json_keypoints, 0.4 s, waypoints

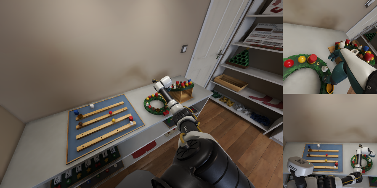R 454 -698 912, 0 0 -100, 40 -91 0, 63, tips 15 8 125, 24 86 126, 6 86 125, -10 40 62, -22 40 56. Base. Camera 71 -64 1473, 58 -52 -63, -66 -75 2
{"arm": {"points": [453.3, -697.8, 1032.2, 436.8, -660.3, 912.0, 470.3, -736.1, 912.3], "thumb": [15.0, 8.1, 124.7], "index": [24.3, 85.8, 125.6], "middle": [6.0, 85.9, 125.3], "ring": [-9.7, 39.9, 62.2], "little": [-21.7, 39.9, 55.9]}, "base": [0.0, 0.0, 0.000]}

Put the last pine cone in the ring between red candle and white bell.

{"arm": {"points": [495.1, -558.4, 1043.3, 464.0, -529.8, 923.4, 525.9, -586.5, 923.2], "thumb": [15.2, 8.0, 124.2], "index": [24.2, 86.5, 125.7], "middle": [6.0, 86.7, 125.3], "ring": [-9.7, 40.6, 65.5], "little": [-20.7, 38.8, 59.4]}, "base": [0.1, -0.1, 0.000]}
